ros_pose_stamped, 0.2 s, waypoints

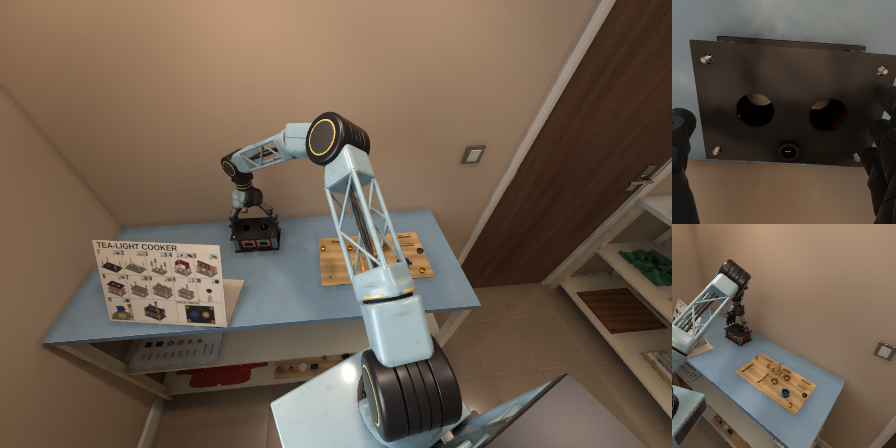R 862 112 1009, -1 1 -100, 37 93 1, 151, tips 0 -89 177, 30 86 178, 0 86 179, -30 86 178. Base. Camera 13 166 1757, 63 -33 -70, -46 -89 0
pose: {position: {x: 0.8619, y: 0.1116, z: 1.0092}, orientation: {x: -0.190, y: -0.982, z: -0.005, w: 0.006}}
gripper: {position: 0.1515}
thumb: {thumb_x: 0.0000, thumb_y: -0.0887, thumb_z: 0.1767}
index: {index_x: 0.0303, index_y: 0.0864, index_z: 0.1782}
middle: {middle_x: 0.0000, middle_y: 0.0860, middle_z: 0.1786}
ring: {ring_x: -0.0303, ring_y: 0.0861, ring_z: 0.1784}
base: {forward: 0.0000, left: 0.0000, turn_left: 0.000}

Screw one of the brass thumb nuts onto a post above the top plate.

pose: {position: {x: 0.8402, y: 0.0847, z: 1.0091}, orientation: {x: -0.158, y: -0.987, z: -0.005, w: 0.006}}
gripper: {position: 0.1342}
thumb: {thumb_x: 0.0000, thumb_y: -0.0787, thumb_z: 0.1757}
index: {index_x: 0.0303, index_y: 0.0758, index_z: 0.1777}
middle: {middle_x: 0.0000, middle_y: 0.0765, middle_z: 0.1776}
ring: {ring_x: -0.0303, ring_y: 0.0766, ring_z: 0.1774}
base: {forward: 0.0001, left: 0.0000, turn_left: 0.000}
